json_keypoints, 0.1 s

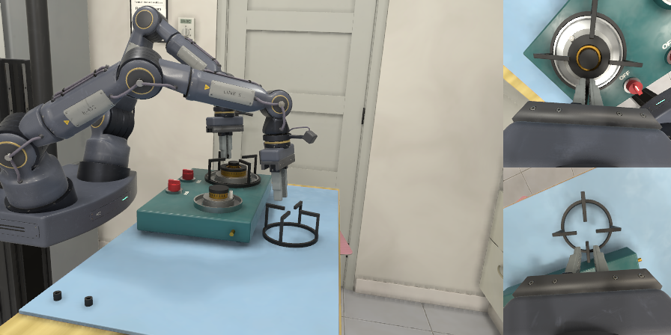R 658 -38 972, 13 -3 -99, -24 -97 0, 23. L 450 206 1003, 10 -9 -99, -68 -73 0, 7. Base. Camera 763 -989 1274, -18 95 -24, 98 20 5
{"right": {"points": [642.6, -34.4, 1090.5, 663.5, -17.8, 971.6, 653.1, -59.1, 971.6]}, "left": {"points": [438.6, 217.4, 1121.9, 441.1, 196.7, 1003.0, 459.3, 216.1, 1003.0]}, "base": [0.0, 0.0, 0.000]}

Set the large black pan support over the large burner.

{"right": {"points": [642.4, -34.4, 1090.7, 663.3, -17.8, 971.7, 652.9, -59.1, 971.8]}, "left": {"points": [437.7, 217.9, 1118.0, 443.1, 199.1, 999.2, 456.7, 213.8, 999.2]}}
